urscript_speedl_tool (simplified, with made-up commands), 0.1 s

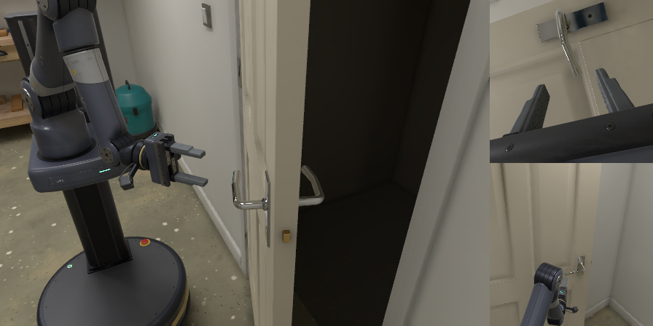R -109 400 642, 91 1 -42, -1 100 0, 60. Camera 1423, -2 52 85, 100 3 0

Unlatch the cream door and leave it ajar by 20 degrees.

speedl(in_tool([0.001, 0.009, -0.010, 0.00, 0.00, 0.00]), a=5)
rq_move(116)
